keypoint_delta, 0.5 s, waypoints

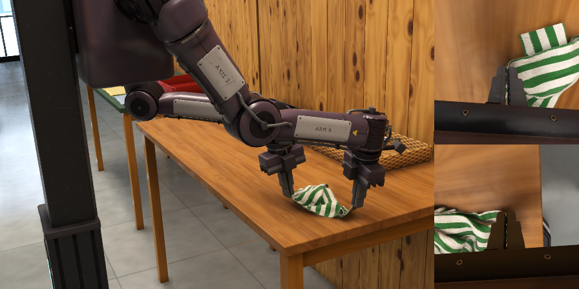R 314 547 1186, -8 98 18, 32 19 -93, 2. L 154 546 1276, 15 99 6, 91 -17 37, 3. Base. Camera 588, -2 30 95, 100 6 0

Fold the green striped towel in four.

R496479504505503493503501483 L496482504504499502496501498 B501501500
